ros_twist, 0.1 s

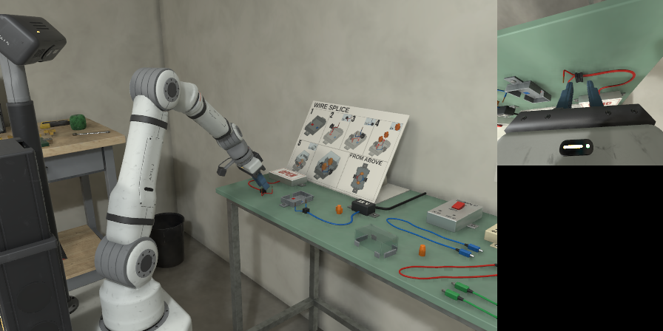R 616 183 32, 55 -5 -83, 12 99 2, 26. Base. Camera -229 -873 534, 57 76 -31, 80 -60 -3

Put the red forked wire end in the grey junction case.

twist: {linear: {x: 0.002, y: -0.002, z: -0.023}, angular: {x: 0.00, y: 0.00, z: 0.00}}
gripper: {position: 0.026}
cmd_vel: {linear: {x: 0.000, y: 0.000}, angular: {z: 0.00}}
